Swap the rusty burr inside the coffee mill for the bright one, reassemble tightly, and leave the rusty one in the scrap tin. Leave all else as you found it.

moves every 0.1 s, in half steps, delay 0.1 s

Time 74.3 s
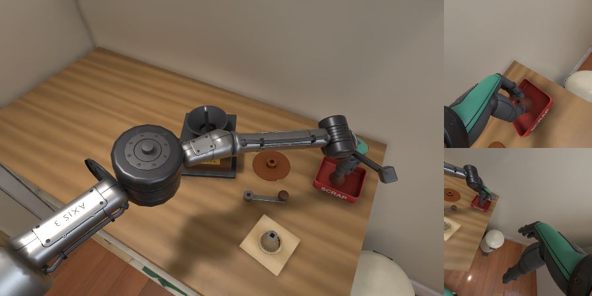C551 R557571253500600501570500572096t515488623i521606624m504606625r487607622l472604602e572564166 L568638345500600500423500436013t515469624i524442626m506439625r490458556l478458551e468575307

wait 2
L499498499500498500500t501489497i499507498m500506498
Lt501500500i500501500m500501500
Lt500501500i500499500m500499500
L500498500t500501500i499498500m500498500
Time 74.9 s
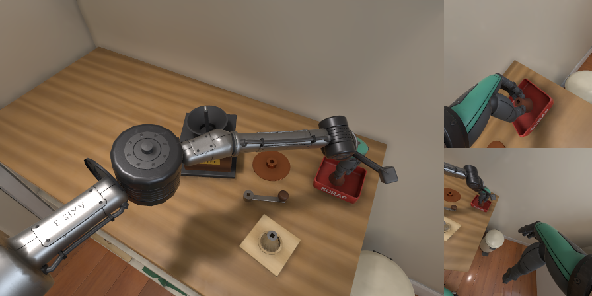C551 R557571253500600501570500572096t515488623i521606624m504606625r487607622l472604602e572564166 L568638345500600500424500435015t515470624i524442626m506439625r490458556l478458551e467575307

Lt500501500i499497500m500497500
L501494499t500502500i500497500m500497500
L499482499t500508500i500489500m500492500r500500503l500502503
L497468497t500510500i500487500m500490500r500501504l500501503
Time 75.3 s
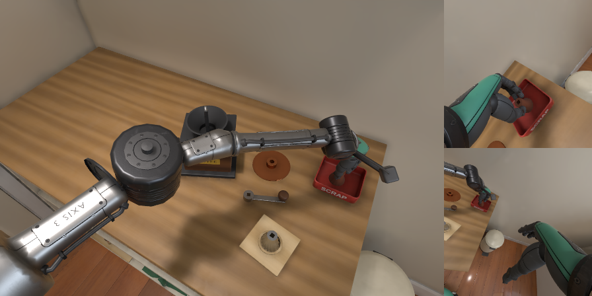C551 R557571253500600501570500572096t515488623i521606624m504606625r487607622l472604602e572564166 L568638345500600500424500435020t515472624i524438626m506435625r490458556l478458551e468575307

L484460488t500507500i500489499r501503505l501502506
L468458472r500501506l501500504e454458533
L444464454500504500500l500500503e430452546
L427470438r500499503l500500502e416454547
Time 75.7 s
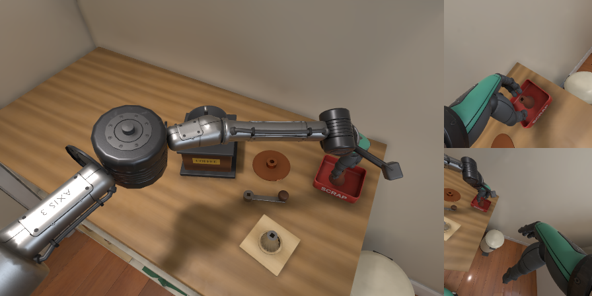C551 R557571253500600501570500572096t515488623i521606624m504606625r487607622l472604602e572564166 L564630341501600500424501435039t515480624i524426625m506426626r490460563l478460556e462569311

L417480428499506501500r500500502e413466541
L414486425499506501500e416474532
L414492425499506501500r500500501l501500501e420480525
L414498425499506501500r500500501e427480518
